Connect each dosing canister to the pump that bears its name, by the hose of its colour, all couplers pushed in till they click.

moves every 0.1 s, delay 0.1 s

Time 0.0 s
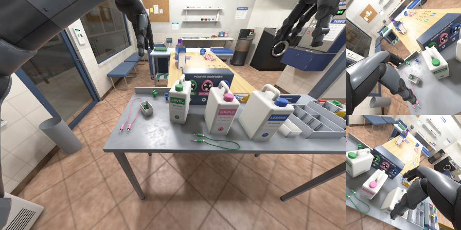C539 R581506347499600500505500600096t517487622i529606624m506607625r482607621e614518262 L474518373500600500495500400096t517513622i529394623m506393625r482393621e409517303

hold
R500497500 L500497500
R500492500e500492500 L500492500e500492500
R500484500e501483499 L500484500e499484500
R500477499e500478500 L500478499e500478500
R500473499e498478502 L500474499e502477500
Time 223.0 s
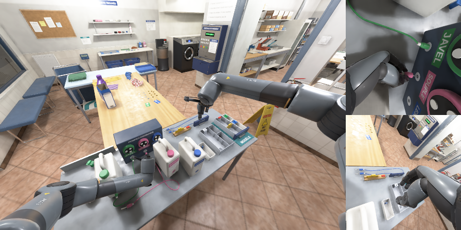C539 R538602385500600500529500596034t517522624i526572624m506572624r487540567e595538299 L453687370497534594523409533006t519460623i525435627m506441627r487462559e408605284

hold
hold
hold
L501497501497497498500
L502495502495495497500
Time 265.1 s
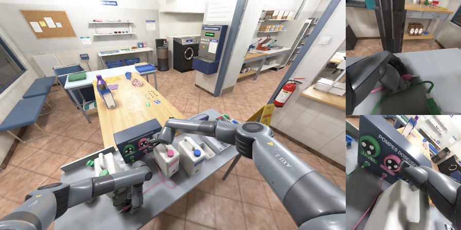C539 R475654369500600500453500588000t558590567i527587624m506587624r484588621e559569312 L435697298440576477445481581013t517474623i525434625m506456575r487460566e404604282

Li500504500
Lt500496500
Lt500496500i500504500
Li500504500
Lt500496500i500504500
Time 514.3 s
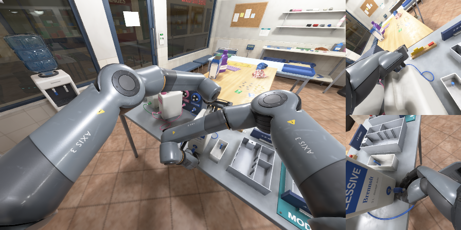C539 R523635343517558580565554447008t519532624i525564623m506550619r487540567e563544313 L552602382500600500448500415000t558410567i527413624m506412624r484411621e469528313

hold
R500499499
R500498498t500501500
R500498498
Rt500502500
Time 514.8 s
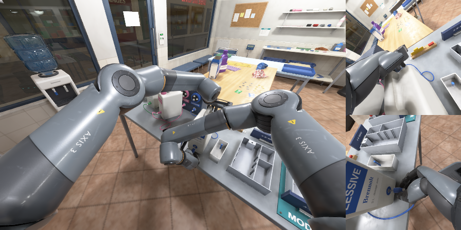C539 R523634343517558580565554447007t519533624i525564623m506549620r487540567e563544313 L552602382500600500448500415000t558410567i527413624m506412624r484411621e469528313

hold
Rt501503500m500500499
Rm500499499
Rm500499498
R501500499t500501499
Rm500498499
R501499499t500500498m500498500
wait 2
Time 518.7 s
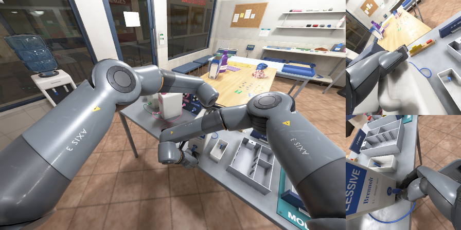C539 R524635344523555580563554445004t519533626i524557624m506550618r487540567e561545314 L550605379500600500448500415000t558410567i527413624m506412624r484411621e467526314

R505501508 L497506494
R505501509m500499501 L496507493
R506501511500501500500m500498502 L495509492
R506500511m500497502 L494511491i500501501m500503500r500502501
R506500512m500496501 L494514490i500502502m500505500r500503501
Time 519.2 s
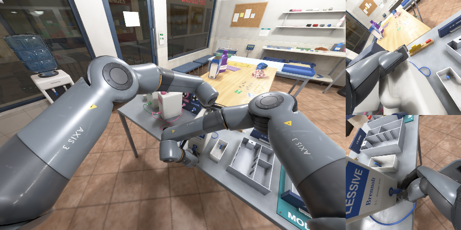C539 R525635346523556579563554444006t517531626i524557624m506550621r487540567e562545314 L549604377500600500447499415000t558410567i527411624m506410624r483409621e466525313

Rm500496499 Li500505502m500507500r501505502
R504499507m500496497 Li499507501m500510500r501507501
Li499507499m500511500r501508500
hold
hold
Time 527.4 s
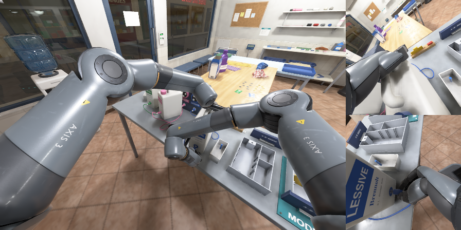C539 R526635345515562577564553444005t517531624i524554622m506551620r487540567e567543312 L549603377502600505446505416000t558410567i527413624m506413622r484413621e464521312

Lr501510499
hold
L498500495i499508499
hold
R501500501
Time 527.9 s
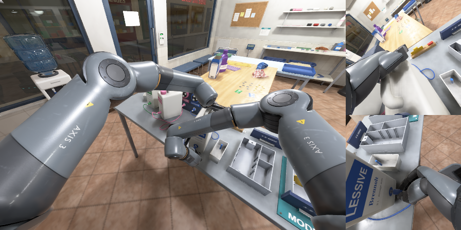C539 R526635346516562577564553444005t517531624i524554622m506551619r487540567e567543312 L549603378502600504447505416000t558410567i527415624m506414622r484415621e465523312

L498500496
Re507507499
Re514521498
Re519532495
R501500501e520535494 Le500497499
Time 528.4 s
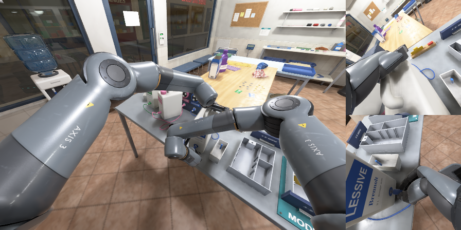C539 R526635346516562577564553444005t517531624i524554622m506551619r487540567e570548311 L549603379502600504447505416000t558410567i527415624m506414622r484415621e465523312

Re525546490
Re519540489
Re513535489
Re511533488
R501499502 L496503493
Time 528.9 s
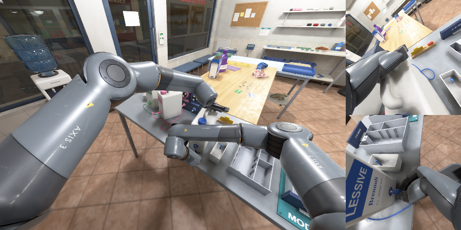C539 R526635346515563576564553444005t517531624i524554622m506551619r487540567e578565307 L549603379502600504447505416000t558410567i527415624m506414622r484415621e465523312

R502499503 L495506490
R504500505e501495501 L493509488
R506499509e501491502 L492512487
R507499511e502493501 L491516486
R509499513 L491521485
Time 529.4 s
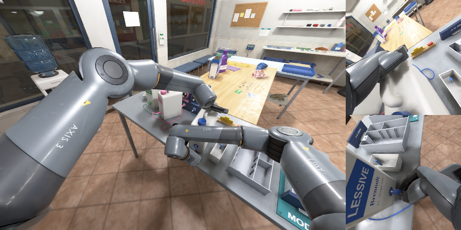C539 R526635346515563576564553444005t516531624i524554622m506551620r487540567e580569306 L549603378503600506446507416000t558410567i527412623m506412622r484412621e464522312

R510498515 L491525484
R510498517 L490528483
R511498520501502499500 L490530483
R500501501500500500500 L500501502500500500500
hold
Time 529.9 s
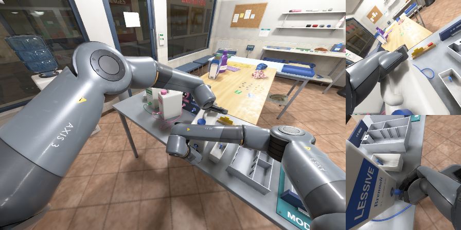C539 R527635348514563577564553445005t513532624i524554622m506552620r487540567e581568307 L548602377503600508446508416000t558410567i527411623m506411622r484412621e463520312

hold
hold
R501500502
hold
hold
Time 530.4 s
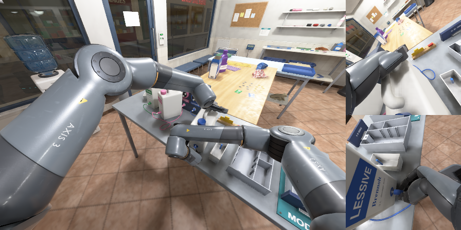C539 R527635347514563576564553445005t514531624i524554622m506552620r487540567e580568306 L548602378504600508446509416000t558410567i527415623m506414622r484415621e463520312

R502500503 L497505495
R503500504500501499500 L496509493
R504500506501502499500 L494512491
R505500509502502499500 L493514489
R506500511503502499500 L493517488
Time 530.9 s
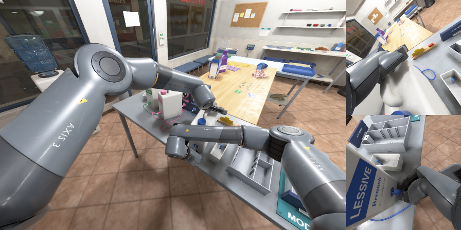C539 R527635347514562577565553445005t513531624i524554622m506552620r487540567e580568306 L548603378505599509446511417000t558410567i527413623m506413622r484413621e463520312

R507499512503503498500 L493520487
R507499512 L492522487
R507499512502502499500 L491525487
R507499511502502499500
hold
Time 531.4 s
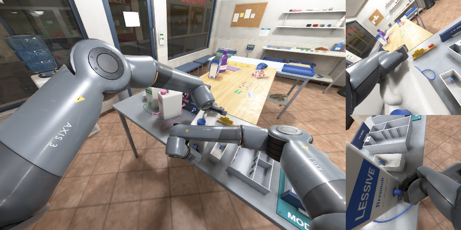C539 R528636349517560579565553446005t513532624i524553622m506552620r487540567e579568307 L548602377506599511446512417000t558410567i527411623m506411622r484411620e463518311

R505498509
hold
R504498508 L492526488
R503498506 L493520490
R502498504e499493502 L494513492
R501498502e498490503 L495507494
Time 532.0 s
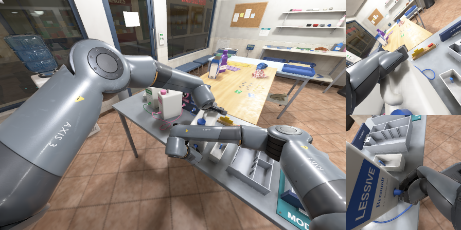C539 R528635349517559579565553446004t512532624i524553622m506552620r487540567e579568307 L548602377505599510446511417000t558410567i528411623m506410622r484411621e463518311

R500498501e497492503 L496503494
R498498497e497496502 L495502491
R497498495 L493502488
R496498494 L492503487
R497498495 L493503489
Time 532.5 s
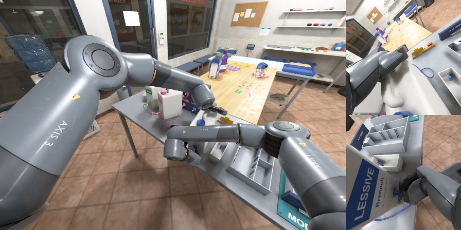C539 R526635346518559579565553446005t513531624i524553622m506552620r487540567e577565308 L547602375504600508446509417000t558410567i527413623m506413622r484413621e462517310

R499498498 L497503495
R501498502 L500503501
R502499504 L503501504
R503499504 L503499505
R502499503 L504496505
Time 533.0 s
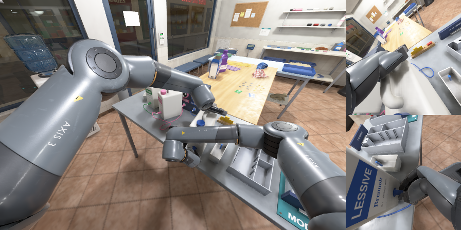C539 R526635345518559579565553445004t513531624i524553622m506551619r487540567e577565308 L547603376504600507446508416000t558410567i527416624m506415622r484416621e463519311

R501499502 L504494506
L502495503
L500496500
hold
hold
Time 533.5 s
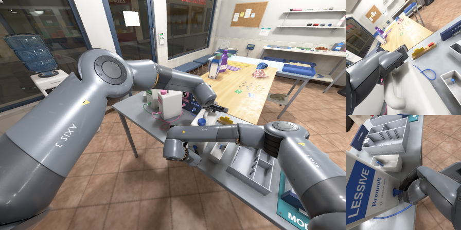C539 R526635346518559579565553445004t514531624i524553622m506551619r487540567e577565308 L549602379504600507446508416000t558410567i527418624m506417622r484418621e463522312

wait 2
R498499497
R497499495
R497499495 L499497497
R498499495e497495502
R498499496
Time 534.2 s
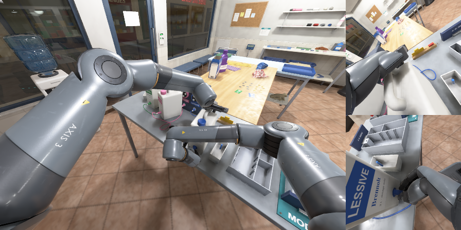C539 R526635346518559579565553445004t515531624i524553622m506550619r487540567e576564308 L549602379504600507446508416000t558410567i527420623m506418621r484420621e464522312

hold
Li500502500
hold
hold
Rt502496499i501508500m500512503
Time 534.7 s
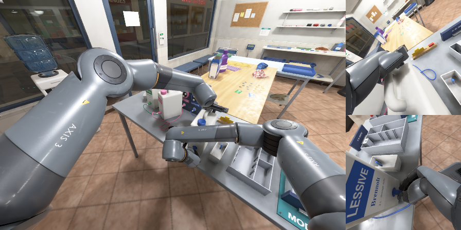C539 R526635345518559579565553445004t516531625i524553622m506550619r487540567e576564309 L549602379504600507446508416000t558410567i527421623m506418621r485421621e464522312

R500499499t500479498m500510501
Ri501508500m500509499
Rt499483498i501509499m500511501
Rt500497500i501513502m500514504
Rt501505501m500512505 Li501501500
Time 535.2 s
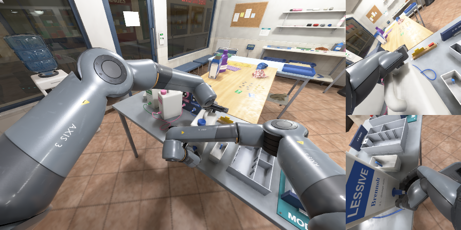C539 R526635345518559579564553445033t516512623i525563621m506561619r487540567e576564309 L549602379504600507446508416000t558410567i527421623m506418621r485421621e464522312

Rt501508501i500506502 Li501501500r500503500
Ri500502501 Li501502500r500503500
Ri500500501 Li501502500r500503499
Rt500502500 Li501502500r500504499
Li501502500r500504499
Li501502500r500504500
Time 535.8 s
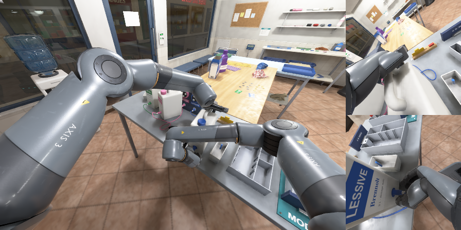C539 R526635345518559579564553445037t517520623i526573625m506573624r487540567e576564308 L549602379504600507446508416000t558410567i527420624m506418621r484420621e464522312

Li501502500r500504500
Li501502500r500504499
Li501502500r499504499
R499499499 Li501502499r499504499
Li501503499r499504500
Li501503500r499505500
R499499498 Li501503500r499505500
Li501503500r499505499
R500497497 L500495498i501503500r499505499
R501493493e501492501 L501490499i501503500r499505499
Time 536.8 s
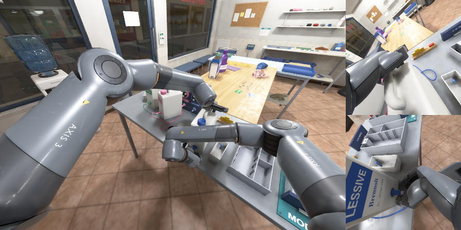C539 R526635345518559579564553445037t517520623i526573625m506573624r487540567e576564308 L549602379504600507446508416000t558410567i527419624m506418621r484419621e464522312

R501488489e502485502 L501482499i501503500r499505499
R501485484e502482502 L501476500i501503500r499504500
R501483479e499476503 L500473500i501502500r499504500
R500482475e496471504 L500470500i500503500r500503500
R500483472e493471503 L500468500e497495499
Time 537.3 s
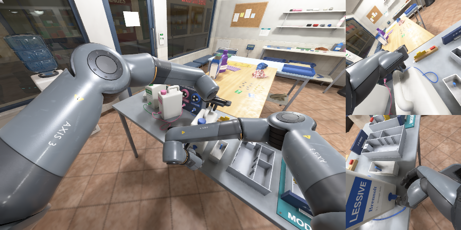C539 R526629338518559579564554445037t517520623i526573625m506573624r487540567e577556310 L550593380504600507446508416000t558410567i526421624m506418621r485423621e463519312

R499483470e491471502 L500468500e496487495
R499484472e490472502 L499471500e498485494
R500486475e492478501 L500474499
R500489478e494486500 L499479499
R499491484e493485500 L500482500
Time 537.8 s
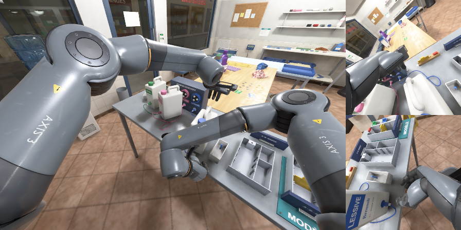C539 R526620323518559579564554445037t517520623i526573625m506573624r487540567e573541311 L550577380504600508446508416000t558410567i526423624m506418621r485424621e461513310

R499494490e493487500 L500490500
L500495500
R500500499 L500499500
hold
hold
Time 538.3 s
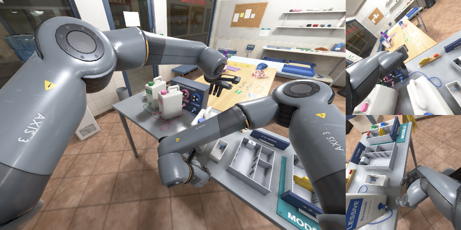C539 R526617318519559579564553445037t517520623i526573625m506573624r487540567e570536311 L550572379504600508446509416000t558410567i526423624m506418621r485424621e460512309

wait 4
R500500501 L499499499
hold
hold
L500500500
hold
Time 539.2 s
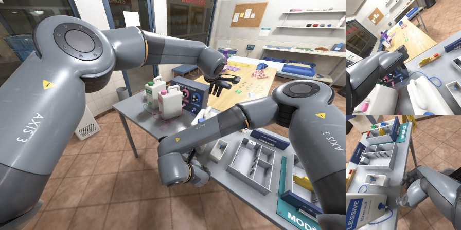C539 R526618318519559579564553445037t517520623i526573625m506573624r487540567e570536311 L549572379504600508446509416000t558410567i526423624m506418621r485424621e460511309

B501500499
B505500492
B512500478
R501501501 L501501501 B521499461
B529499448
